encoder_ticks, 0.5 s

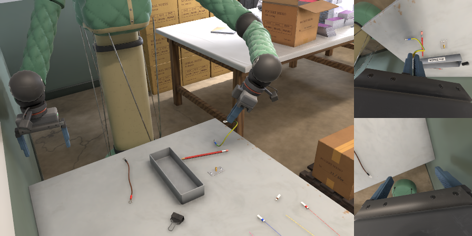R joints 28 23 -10 93 28 -116 11, 803 -374 936, 0 0 -100, 0 -100 0, 110. L joints 51 33 -51 73 86 -92 91, 868 222 926, -23 -45 -86, 89 -46 0, 5. Torso joints 835. Camera 1691 -210 1473, -83 24 -50, 32 95 -7
2366,2312,1934,3104,2367,730,2178,110,2630,2428,1464,2876,3022,998,3085,5,835

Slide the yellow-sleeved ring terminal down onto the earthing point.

2365,2312,1935,3108,2367,729,2179,110,2719,2289,1448,2638,2984,997,3004,0,835
